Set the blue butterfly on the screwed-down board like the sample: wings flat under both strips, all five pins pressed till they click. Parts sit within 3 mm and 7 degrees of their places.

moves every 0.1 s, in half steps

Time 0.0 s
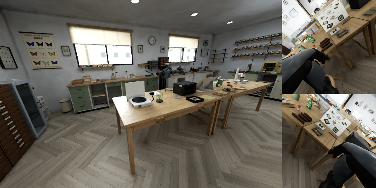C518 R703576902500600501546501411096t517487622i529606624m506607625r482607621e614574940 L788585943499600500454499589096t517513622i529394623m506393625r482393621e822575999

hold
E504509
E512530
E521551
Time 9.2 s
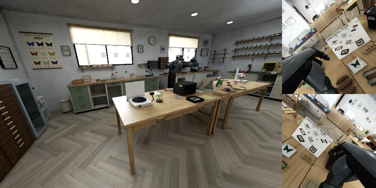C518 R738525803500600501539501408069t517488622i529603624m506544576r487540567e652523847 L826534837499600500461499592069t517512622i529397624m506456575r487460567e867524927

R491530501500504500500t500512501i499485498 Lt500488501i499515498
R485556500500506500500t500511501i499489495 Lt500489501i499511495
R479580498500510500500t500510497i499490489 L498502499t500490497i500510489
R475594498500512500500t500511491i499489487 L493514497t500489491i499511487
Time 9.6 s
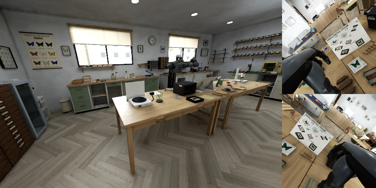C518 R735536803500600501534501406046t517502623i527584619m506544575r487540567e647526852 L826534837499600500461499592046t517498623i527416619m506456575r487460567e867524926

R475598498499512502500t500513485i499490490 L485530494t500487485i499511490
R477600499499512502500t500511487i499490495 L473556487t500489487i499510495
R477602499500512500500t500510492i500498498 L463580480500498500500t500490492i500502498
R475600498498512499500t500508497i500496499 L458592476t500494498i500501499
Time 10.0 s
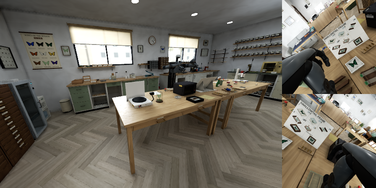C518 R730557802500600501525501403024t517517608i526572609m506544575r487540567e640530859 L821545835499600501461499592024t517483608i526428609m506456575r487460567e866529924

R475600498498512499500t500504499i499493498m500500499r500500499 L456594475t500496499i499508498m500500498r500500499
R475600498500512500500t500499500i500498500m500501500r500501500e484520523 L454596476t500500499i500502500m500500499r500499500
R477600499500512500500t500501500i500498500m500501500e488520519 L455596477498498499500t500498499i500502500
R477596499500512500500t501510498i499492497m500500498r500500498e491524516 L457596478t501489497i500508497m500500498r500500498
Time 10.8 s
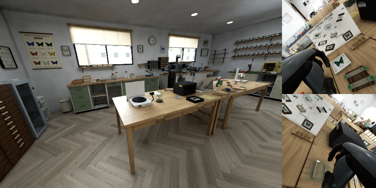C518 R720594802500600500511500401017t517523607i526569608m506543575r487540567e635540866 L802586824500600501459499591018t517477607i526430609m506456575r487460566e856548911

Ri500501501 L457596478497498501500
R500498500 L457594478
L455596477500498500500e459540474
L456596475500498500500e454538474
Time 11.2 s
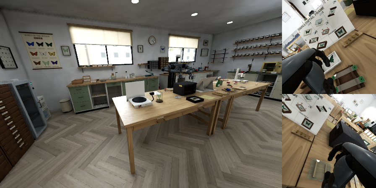C518 R720595802499600500510500401018t517523607i526570609m506544575r487540567e635540867 L792607820500600501458499591018t517477608i526430609m506456575r487460567e848558905

L460596477e455538479
L469598485e459538489
L482594490e467536497
L493572495
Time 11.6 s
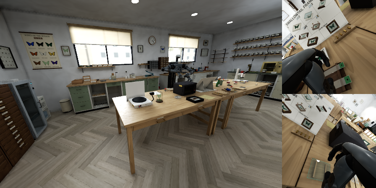C518 R720595802499600500510500401018t517523607i526570609m506544575r487540567e635540867 L785628816500600501457499590018t517477608i526430609m506456575r487460567e838565902

L498546499
L502522501
hold
L502500501
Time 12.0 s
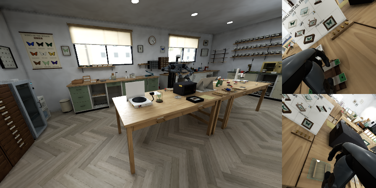C518 R720595802499600500510500401018t517523607i526570609m506544575r487540567e635540867 L785634816500600501457499590018t517477608i526430609m506456575r487460567e837568902

hold
hold
L500506506
L497514512500498500500
L497522516
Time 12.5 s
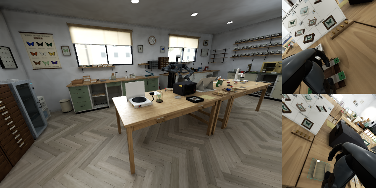C518 R720595802499600500510500401018t517523607i526570609m506544575r487540567e635540867 L785636817500600500457500590018t517477608i526430609m506456575r487460567e837569903

L498526514
L499526508
L498522504
L497516501
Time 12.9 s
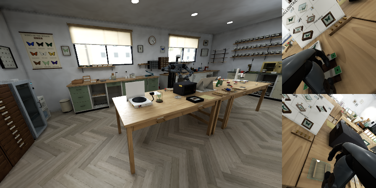C518 R720595802499600500510500401018t517523607i526570609m506544575r487540567e635540867 L784641819500600500457499590018t517477608i526430609m506456575r487460567e836571905

L500512500
hold
Lt501501501i500500501
hold
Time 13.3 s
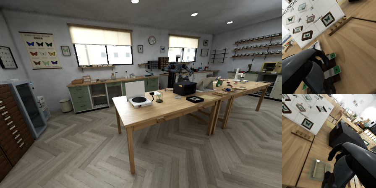C518 R720594803499600500510500401018t517523607i526570609m506544575r487540567e635540867 L784641819500600500457500590017t517477607i526430608m506456575r487460567e835572905

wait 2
Lt501501501
Lt501498501i500502501
Lt500496501i499504501
hold
Li500504501
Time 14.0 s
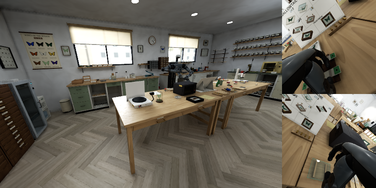C518 R720594802500600500510500401018t517523607i526570609m506544575r487540567e635540867 L784641819499600500457500590013t517474607i526433609m506456575r487460567e835572905

Lt500498500i499504500
Lt500498500i499504500
Lt500498501i500504501
Lt500497501i500504501
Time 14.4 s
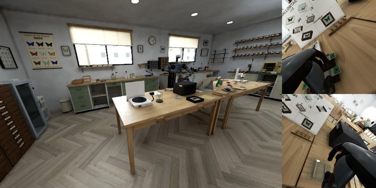C518 R720594802500600500510500401018t517523607i526570609m506544575r487540567e635540867 L784641819500600500457500590008t517472607i525438608m506456575r487460567e835572905

Lt500497501i500504501
Lt500501500i500501500
Lt501498499i500503498m500500497r500500497
hold
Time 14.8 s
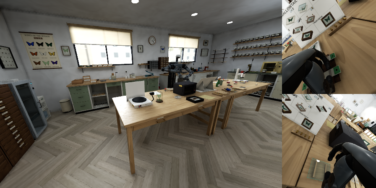C518 R720594802499600500510500401018t517523607i526570609m506544575r487540567e635540867 L784641818500600500457500590008t517471607i525439608m506456573r487460565e835572905

Lt501497500i500503499m500500497r500500497
Lt500497500m500500497r500500497
hold
Lm500500497r500500497
hold
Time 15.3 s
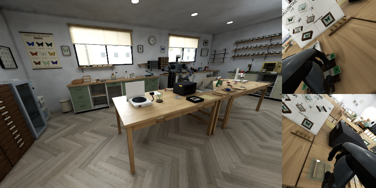C518 R720594802500600500510500401018t517523607i526570609m506544575r487540567e635540867 L784641819500600500457500590007t517471607i525438608m506456569r487460560e835572905

Lm500500497r500499498
L503504503
L503498503
L502490501i500504499m500499498r500499499e506490496
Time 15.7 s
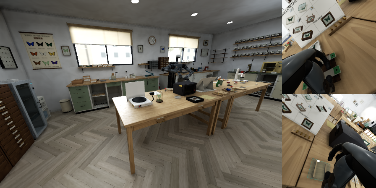C518 R720595802499600500510500401018t517523607i526570609m506544575r487540567e635540867 L784641819500600501456499590007t517471607i525439609m506456566r487459559e836572905

L502480501i500505498
L500464500t501496498
L502448501
L514428508
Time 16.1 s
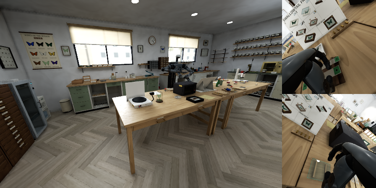C518 R720595802500600500510500401018t517523607i526570609m506544575r487540567e635540867 L785632819500600500457500590008t517471608i525439609m506455565r487458558e838569904

R503502499 L529416519500498500500e543466512
R516504503 L551426534500496500500e556464528
R533510503 L570442545500494500500e562468548
R561520504 L582452552500494500500e563468561
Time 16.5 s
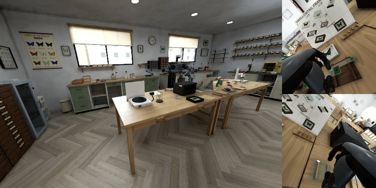C518 R725596802499600500510500401018t517523607i526570609m506544575r487540567e638544865 L797617827500600499454500589008t517471608i525439609m506455565r487458558e849562911

R585528503 L586456553503494499500e562464569
R600532505 L586456553503494499500e557460572
R604534507 L586456553502494501500e553454576
R604534507 L583456555500494500500e547450580
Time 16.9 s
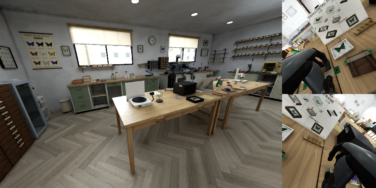C518 R746603804499600501511501401018t517523607i526570609m506544575r487540567e654559855 L815607838500600500450500587008t517471608i525439609m506455565r487458558e862553926

R604534507 L583456555501494498500e540440580
R604534507499500497500 L583458555503494499500
R604534507 L582458552502494501500
R602534506 L580458551500494500500
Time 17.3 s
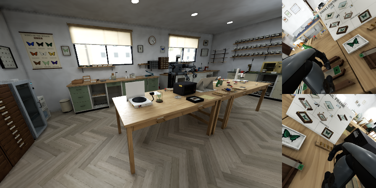C518 R769610805500600500511500401018t517523607i526570609m506544575r487540567e674568849 L833598850500600500446500584008t517471608i525439609m506455565r487458558e869540944

R602532506 L575460549500494500500
R601534508e597510491 L558468537
R604534507 L537480524502498501500
R602536504501500498500 L517492511
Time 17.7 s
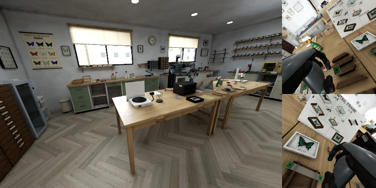C518 R791618807499600500511500401018t517523607i526570609m506544575r487540567e696570847 L844592857500600500444500583008t517471608i525439609m506455565r487458558e870526958

R595542505 L506498502501498498500
R572558504
R545568502 L498500499500500500500
R520562500e527508513
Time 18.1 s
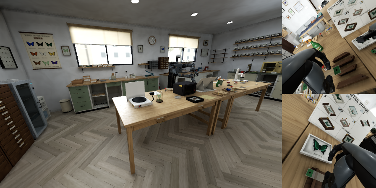C518 R805630807499600500511500401018t517523607i526570609m506544575r487540567e712572851 L844592857500600500444500583008t517471608i525439609m506455565r487458558e870526958

R503544499
R496524498
L500500500
hold
hold
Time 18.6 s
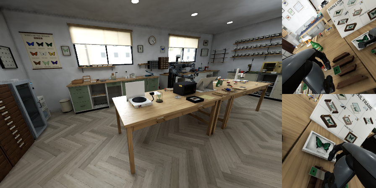C518 R805634807500600500511500401018t517523607i526570609m506544575r487540567e714573852 L844592857500600500444500583008t517471608i525439609m506455565r487458558e870526958

hold
hold
R498500499
R498500499
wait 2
R500508506
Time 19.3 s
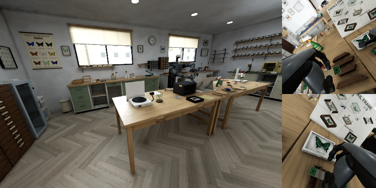C518 R805634807500600500511500401018t517523607i526570609m506544575r487540567e713573852 L844592857500600500444500583008t517471608i525439609m506455565r487458558e870526958

R501516513
R503524519
R504526517500502500500
R502526510
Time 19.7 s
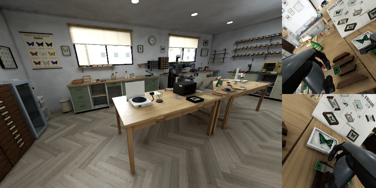C518 R805639811500600500510500401018t517523607i526570609m506544575r487540567e714575854 L844592857500600500444500583008t517471608i525439609m506455565r487458558e869526958

R501522503500500500500
R498516499
R499512502
R499512502t500500501
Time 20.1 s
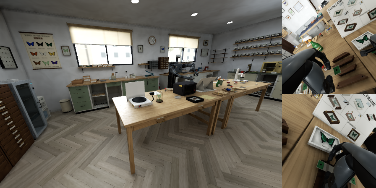C518 R805641811500600500510500401017t517523607i526570608m506544575r487540567e715576855 L844592857500600500444500583008t517471608i525439609m506455565r487458558e870526958

R499512502
Rt500499501
Ri500501501
hold
R499510502t500499502
R499508502t500502501i500498501
Rt500504501i500496501
hold
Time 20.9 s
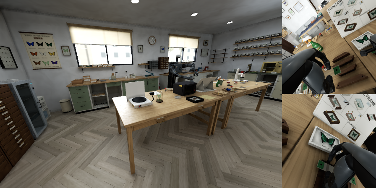C518 R805641811501600500510500401014t517525607i526567608m506544575r487540567e715576855 L844592857500600500444500583008t517471608i525439609m506455565r487458558e870526958

Ri499496500
Rt500502500i499496500
Rt500502500i499496500
R498508499t500502501i500496501
